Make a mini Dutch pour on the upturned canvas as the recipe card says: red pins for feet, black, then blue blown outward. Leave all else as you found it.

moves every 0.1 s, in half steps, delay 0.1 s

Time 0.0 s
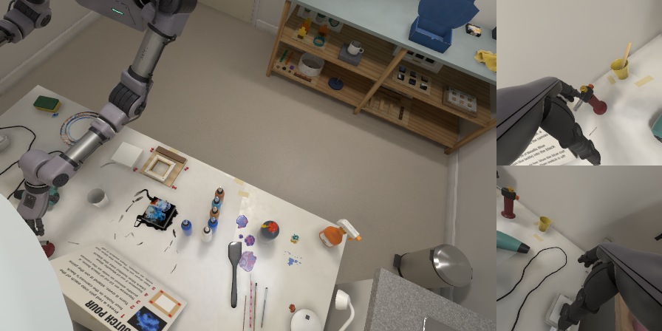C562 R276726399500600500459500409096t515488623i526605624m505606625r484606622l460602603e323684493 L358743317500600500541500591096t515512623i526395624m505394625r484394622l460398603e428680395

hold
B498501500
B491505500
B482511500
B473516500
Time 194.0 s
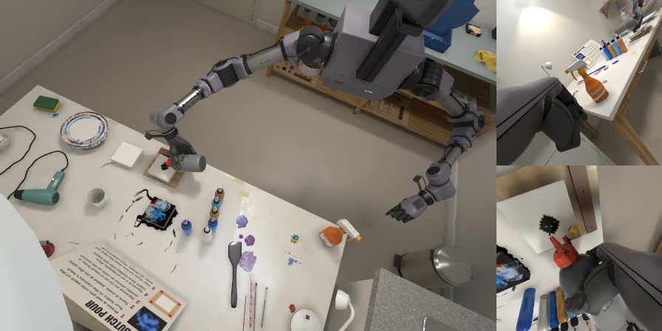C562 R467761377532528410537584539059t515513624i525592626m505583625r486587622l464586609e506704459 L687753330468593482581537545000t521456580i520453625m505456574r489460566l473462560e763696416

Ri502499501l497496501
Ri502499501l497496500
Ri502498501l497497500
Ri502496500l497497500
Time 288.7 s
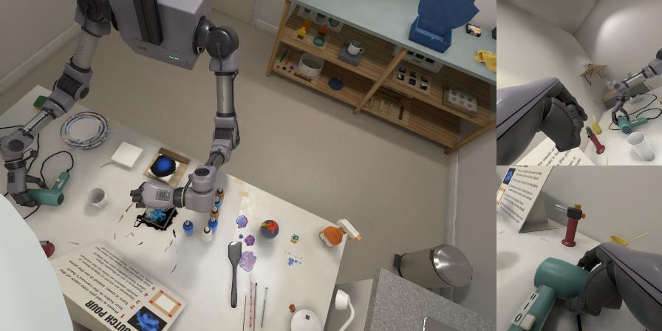C562 R327783346537591482488486402054t515512625i524582625m505579626r487575621l467573610e354728445 L439716327427568505568573501000t521456580i520454624m505456574r489460566l473462560e509727396

R500510500i501483497r498496500
R500498500i501483497r498496500
R502496501i501483497m500489498r498496499l500499500
Ri501482497r498496499
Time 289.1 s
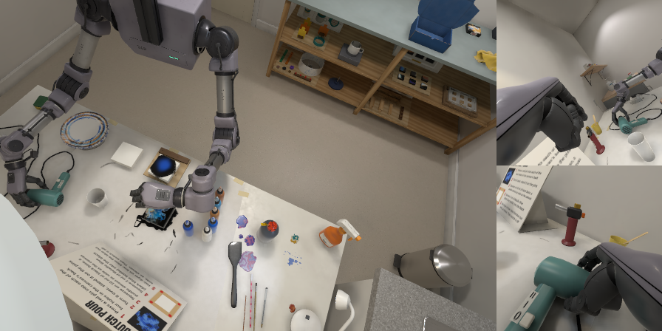C562 R327783346537591483488486402054t516512625i524582625m505579626r487575622l466573610e353728445 L439716327427568505568573501000t521456580i520454624m505456574r489460566l473462560e509727396

Ri501482498r498496499
Rt502536492i501482498r498496499
Ri501482498r498496499l500501500
R500500500t501522497i501489499m500493499r499497500
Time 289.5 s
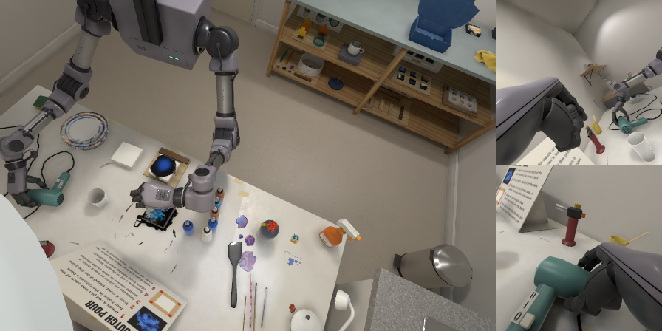C562 R327783346537591482488486402054t516512625i524582625m505579626r487575622l467573610e354728445 L439716327427568505568573501000t521456580i520454624m505456574r489460566l473462560e509727396

Rt501504500i500498500m500499500r500499500l500499500
Rt501500500i500501500m500501500r500501500l500499500
Rt501500500l500501500
Rt500500499i500501500m500501500r500501500
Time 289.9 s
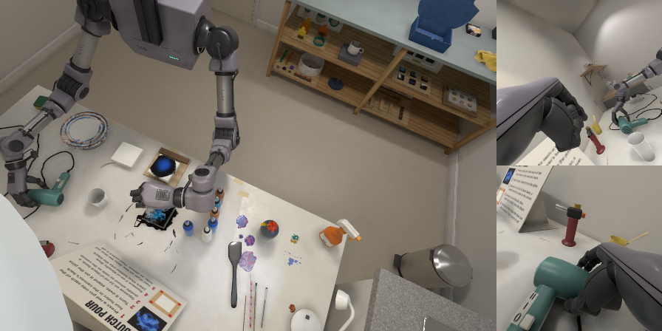C562 R327783346537591482488486402058t516509625i524584625m505580626r487576622l467573610e354728445 L439716327427568505568573501000t521456580i520454624m505456574r489460566l473462560e509727396

Ri500501500m500501500r500501500l499502500
Rt500497500i500504500m500504500r500504500l499504500
R500500500499500502500t500493500i501507500m500507500r499510500l498510500
Rt499492500i501509500m500509500r499513500l497513500
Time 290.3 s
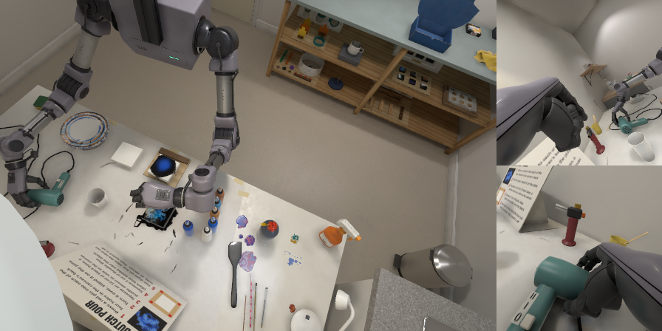C562 R327783346537591482488486402065t516506624i524588625m505585626r486581622l465579610e354728445 L439716327427568505568573501000t521456580i520454624m505456574r489460566l473462560e509727396

R500500500t499492500i501510500m500510500r499513500l497512499
Rt499492500i501510500m500510499r499512500l498509497
Rt500494500i500505500m500508499r499509500l498509497
Ri500503500m500505500
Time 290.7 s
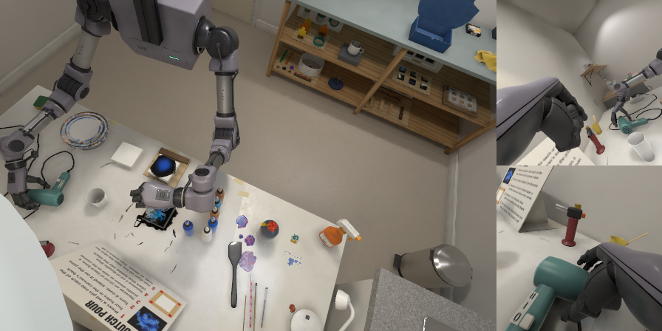C562 R327783346537591482488485402088t515495624i525600625m505597625r485597622l463592608e354728445 L439716327427568505568573501000t521456580i520454624m505456574r489460566l473462560e509727396

hold
Ri500499500
hold
Ri500498500
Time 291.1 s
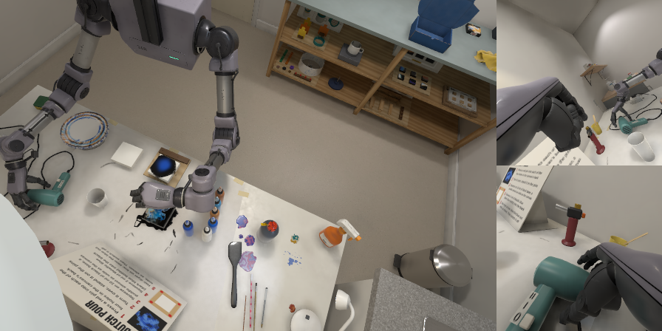C562 R327783346537591482488485402090t515494624i525600626m505599626r485599622l462596607e354728445 L439716327427568505568573501000t521456580i520454624m505456574r489460566l473462560e509727396

R500498500
hold
R500496500
R500490500
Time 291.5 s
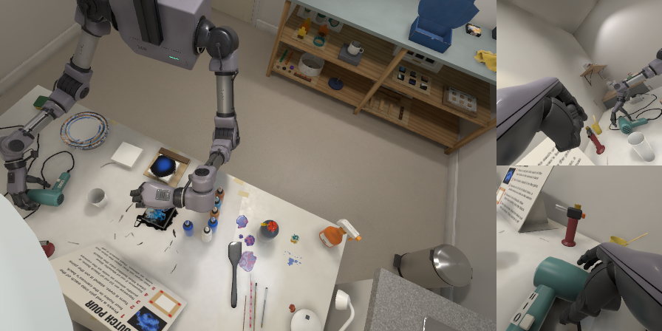C562 R327782346537591482488485402090t515494624i525599626m505599626r485599622l462596606e354728445 L439716327427568505568573501000t521456580i520454624m505456574r489460566l473462560e509727396

R500478500
R500462500
R501446503
R503436508
